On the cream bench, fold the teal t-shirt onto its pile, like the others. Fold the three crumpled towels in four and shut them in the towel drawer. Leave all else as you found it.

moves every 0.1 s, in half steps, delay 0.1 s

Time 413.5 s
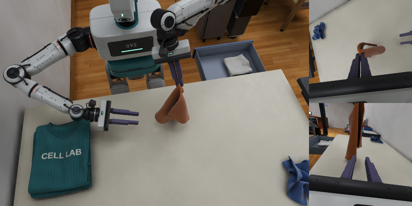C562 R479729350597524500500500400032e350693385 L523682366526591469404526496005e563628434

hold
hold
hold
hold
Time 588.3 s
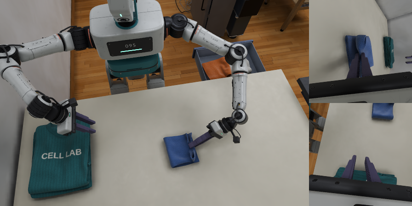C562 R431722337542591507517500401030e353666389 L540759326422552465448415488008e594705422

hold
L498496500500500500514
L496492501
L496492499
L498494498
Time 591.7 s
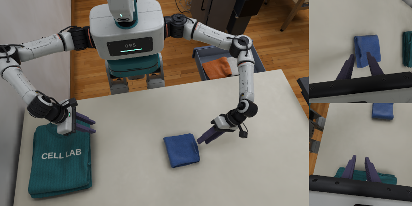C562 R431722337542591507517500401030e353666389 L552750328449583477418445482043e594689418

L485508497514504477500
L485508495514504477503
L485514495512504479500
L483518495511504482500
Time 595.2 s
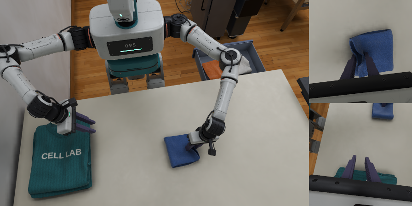C562 R431722337542591507517500401030e353666389 L541765326476597494405475480025e579688400

L496508499
L498510500502500498494
L496510501
L498510500502500498493
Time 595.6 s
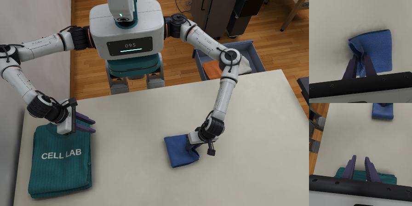C562 R431722337542591507517500401030e353666389 L540765325476597494405475480021e579688400

L496510501
L496508501502500500490
hold
L498510500500500498491
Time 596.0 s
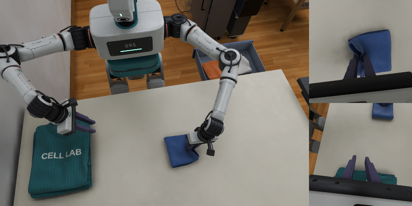C562 R431722337542591507517500401030e353666389 L540765325476597495405475479018e578688399

hold
L500508500502500500491
hold
hold
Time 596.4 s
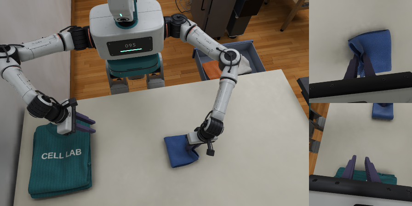C562 R431722337542591507517500401030e353666389 L540765325476597495405475480017e578688399

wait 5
L498498500
L498486502
L498472502500498498500
L500458502500500498500
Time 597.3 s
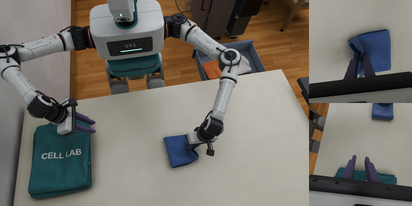C562 R431722337542591507517500401030e353666389 L539762325477597495405476479017e579686400

L501448504501502496500
L501444504502506491500
L501444506502508489500
L502444508502506491500
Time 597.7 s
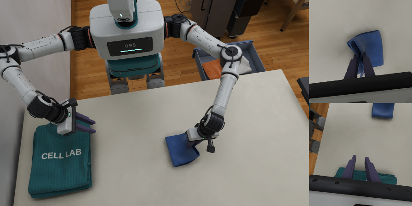C562 R431722337542591507517500401030e353666389 L540750327482598496403482483016e578680400

L500446510502506491500
L502448510502508491500
L509452514502512491500
L518452519502514491500
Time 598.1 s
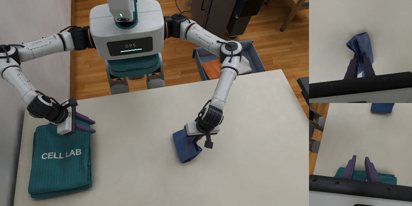C562 R431722337542591507517500401030e353666389 L540740329487599498402487488016e576674400

L528454525500514492500
L535458530500512492500
L537466531502514491500
L539472531502514491500
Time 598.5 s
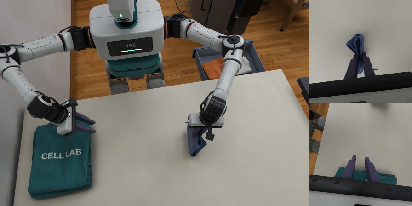C562 R431722337542591507517500401030e353666389 L548729335495600500400495500016e579670405

L539480533501514494500
L539488533501514496500e525494534
L539490533502516498495e526496536
L540492535502516498494e526498536
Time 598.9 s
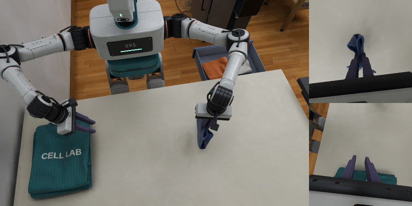C562 R431722337542591507517500401030e353666389 L555726342498600500401498510011e585668412

L540494535500516498494
L539496531500514498495
L532496526502512498495
L522498520502508498495
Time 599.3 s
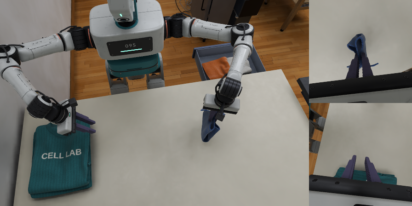C562 R431722337542591507517500401030e353666389 L565725349500600500402500522010e590669419

L510500510
L505500503500502500500
hold
hold
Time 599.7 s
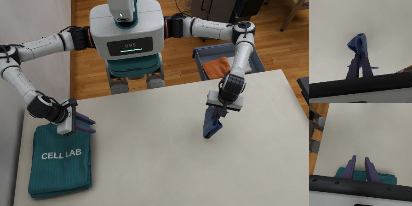C562 R431722337542591507517500401030e353666389 L566724351500600500403500524010e591670420

hold
hold
hold
hold
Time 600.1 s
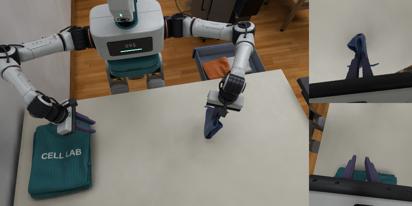C562 R431722337542591507517500401030e353666389 L566724351500600500403500524010e591670420

hold
hold
hold
hold
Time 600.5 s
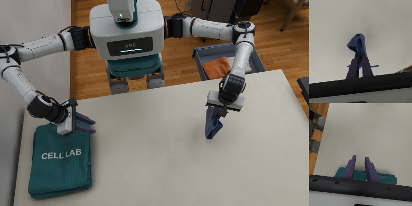C562 R431722337542591507517500401030e353666389 L566724351500600500403500524010e591670420

hold
hold
hold
hold
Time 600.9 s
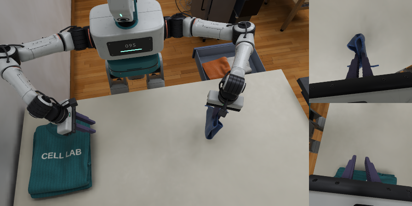C562 R431722337542591507517500401030e353666389 L566725351500600500403500524010e591670420

hold
hold
hold
hold
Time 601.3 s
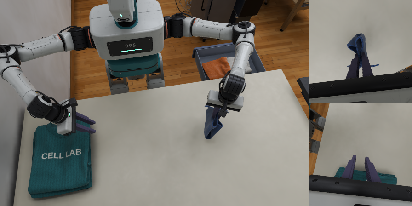C562 R431722337542591507517500401030e353666389 L566724351500600500403500524010e591670420

hold
hold
hold
B500500501
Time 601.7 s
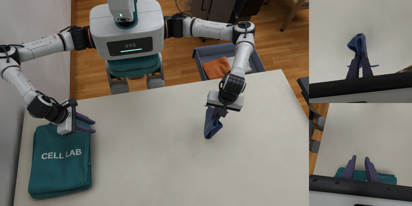C562 R431722337542591507517500401030e353666389 L566724351500600500403500524010e591670420

B500500508
B500500521
R502500500 B500500534
L502500502 B500500546
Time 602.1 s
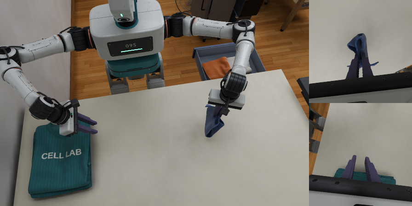C562 R436722336541591509521500402030e357666382 L571724355501600500402501520010e593670428

R502500500 B500500557
R502500500 L500500502 B500500565
B500500569
L502500502500498500500 B500500572
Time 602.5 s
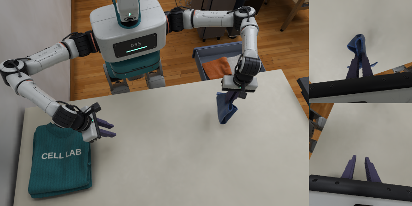C562 R459722333539591516538500408030e375665363 L588725376500600500400500502010e597670453

B500500572
B500500569
B500500564
B500500556
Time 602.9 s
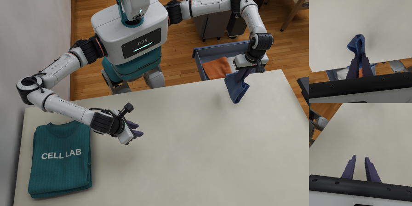C562 R487722334534591524558500418030e397665346 L603725405500600500402500480010e595670482

L498500498 B500500546
B500500534
B500500520
R498500498 L500498498 B500500507
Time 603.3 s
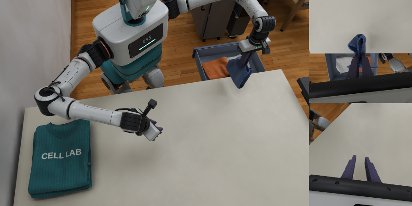C562 R503722338531591529568500426030e410665339 L609725424500600500405500468010e592670496

L499498496
hold
hold
hold
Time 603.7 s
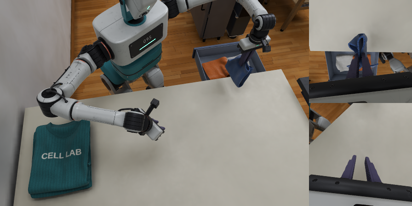C562 R503722338531591529568500427030e410666339 L609724424500600500406500467010e592670495

hold
hold
hold
hold
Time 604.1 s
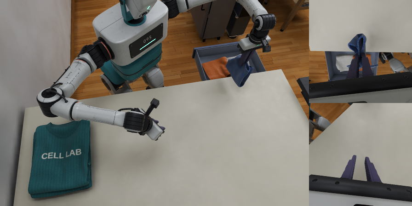C562 R503722338531591529568500427030e410666339 L609724424500600500406500467010e592670496

L506500511500500500500
L515500522
L521500534500502500500
L527500542
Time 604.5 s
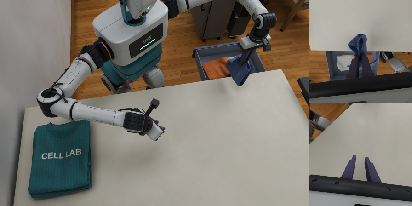C562 R503722338531591529568500427030e410666339 L612725428500600500405500468010e592671499

L530500547502502498500
L533500551502504498500
L535502550502504498500
L535502550500504498500
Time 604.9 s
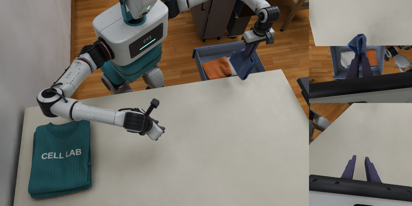C562 R503722338531591529568500427030e410666339 L618725438501600501404501471010e591673507

L535502550
L534502548502504500500
L534502546502504498500
L534502546502504498500
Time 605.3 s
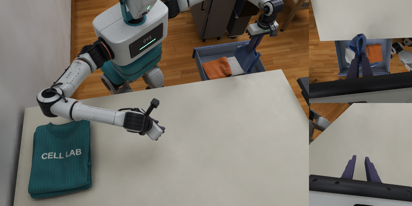C562 R503722338531591529568500427030e410666339 L626725448502600501403502474010e590676513

L536502546502504498500
L536504546502504498500
L536506546500504498500e494502520
L538508547500504498500
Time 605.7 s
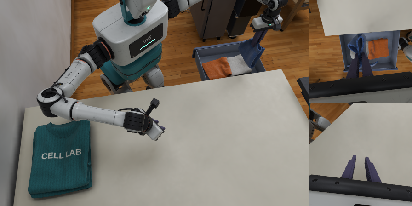C562 R503722338531591529568500427030e410666339 L634726459503600501403503477010e589678518

L540514547501504496500
L542522549
L542526547502504498500
L539528543502504498500
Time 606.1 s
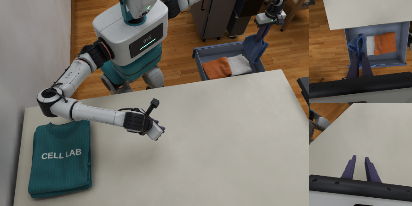C562 R503722338531591529568500427030e410666339 L643730469504600501402504479010e588680521

L534530538501504496500
L527534531501504496500
L521540524501502496500
L516544517501500494500
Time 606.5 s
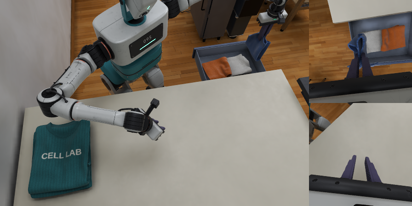C562 R503722338531591529568500427030e410666339 L650737477506600502402506482010e588683523

L511548512
L507550507499502496500
L505544505
L503532504502500498500
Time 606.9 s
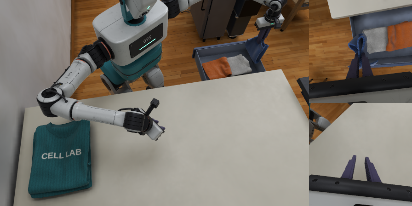C562 R503722338531591529568500427030e410666339 L652748479509600502402509482010e587686525

L500516500502500498500
hold
hold
hold
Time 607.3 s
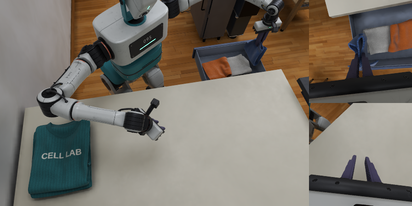C562 R503722338531591529568500427030e410666339 L652751480510599502402510482010e587686525

hold
hold
hold
L500500500
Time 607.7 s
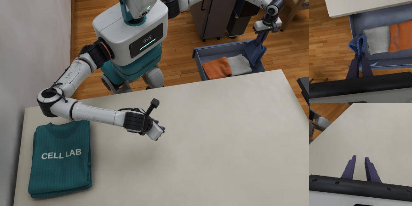C562 R503722338531591529568500427030e410666339 L652751480510599502402510482010e587686525

hold
L500504500500502498500
L502512502
L502518502500500498500
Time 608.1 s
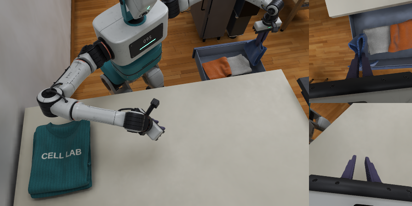C562 R503722338531591529568500427030e410666339 L652752480511599502402511483010e587687526

L502522500500500498500
L502524500501500496500
L502524500
L500524502501500494500
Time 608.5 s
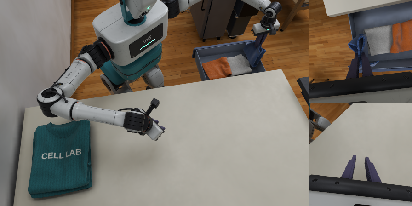C562 R503722338531591529568500427030e410666339 L653757480512599502402513483010e587688526

L500522502502500489500
L494518499502500487500
L485516497503502485500
L481514496503500483500
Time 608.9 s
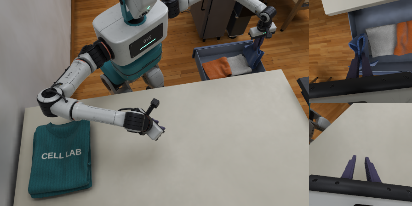C562 R503722338531591529568500427030e410666339 L652761480520598504404521483009e584690531

L479512496503500483500
L479512498503500485500
L481512498503500485500
L481512496503500483500
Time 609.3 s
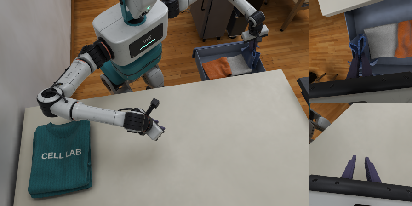C562 R503722338531591529568500427030e410666339 L647764479532594506407533484009e581691536

L481510496502500481500
L481510498502500481500
L481508496503500483500
L481508496505500483500
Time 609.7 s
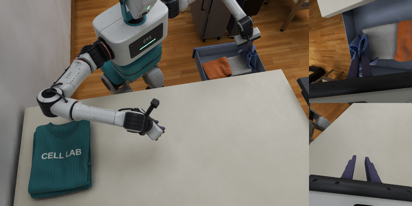C562 R503722338531591529568500427030e410666339 L643767478545589508413546484008e579693539

L481508498505500483500
L481510498505500483500
L481510496503500483500
L481510496503500483500
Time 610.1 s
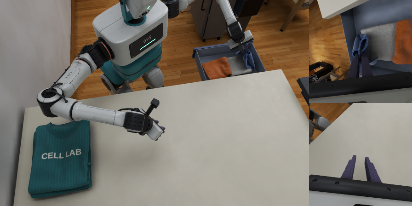C562 R503722338531591529568500427030e410666339 L639769477556582510419557486008e578693539

L479508496503500483500
L481508496503500483500
L483508497503500485500
L487506497503500487500
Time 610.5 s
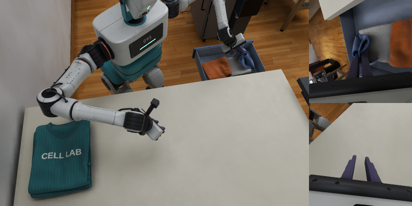C562 R503722338531591529568500427030e410666339 L634771477566574512427567487008e580694538

L489504498502500489500
L494502499
hold
hold
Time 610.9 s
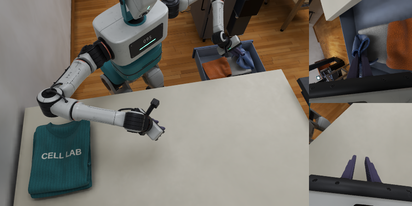C562 R503722338531591529568500427030e410666339 L632771476571570512431572487008e580694536

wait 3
L497500505
L494500509502500498500
L491502514
L489504517
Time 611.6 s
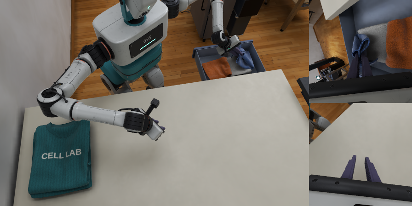C562 R503722338531591529568500427030e410666339 L631771478571569513432572488008e579694538

L487504517
L487506517500500498500
L491508514
L492508512502500498500
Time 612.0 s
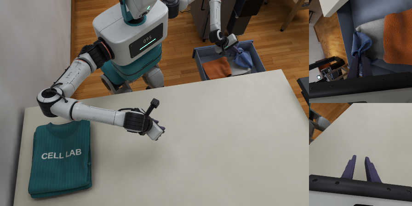C562 R503722338531591529568500427030e410666339 L629773482572569513432573488008e577694541

L491510508
L491514508502500498500
L493518506
L493518506500500498500
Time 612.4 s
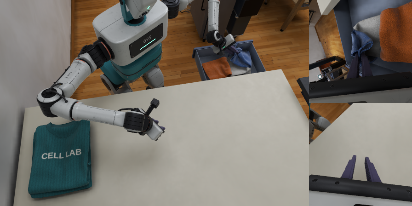C562 R503722338531591529568500427030e410666339 L627775483572568513433574488008e577695541

L495516503
L496512501
hold
hold
